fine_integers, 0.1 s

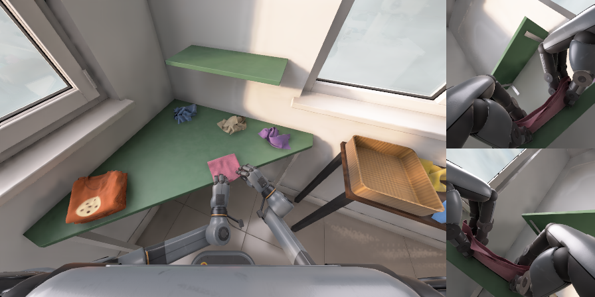R 484 -77 798, 64 59 -48, 36 32 88, 0, tips 16 34 124, 24 50 125, 6 50 126, -13 48 121. L 451 0 798, 88 4 -47, -47 7 -88, 0, tips 17 -34 125, 24 -50 125, 6 -51 126, -13 -47 121. Base. Head 0 50. Camera 127 0 1408, 64 0 -77, 0 -100 0
48403,-7662,79822,9712,21973,13033,0,1647,3387,12440,2375,5037,12490,560,5008,12593,-1262,4774,12112,45053,-1,79822,-15088,15752,-8660,0,1674,-3405,12452,2371,-4990,12473,560,-5076,12619,-1259,-4739,12117,0,0,0,11,8809

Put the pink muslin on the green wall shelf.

48409,-7664,81310,9704,21981,13018,0,1846,5471,11737,2275,3929,12088,560,4208,12193,-1304,4788,12111,45059,0,81311,-15090,15755,-8642,0,2077,-6620,11082,2181,-3106,11613,560,-3912,12017,-1276,-4730,12118,-11,0,1,14,8807
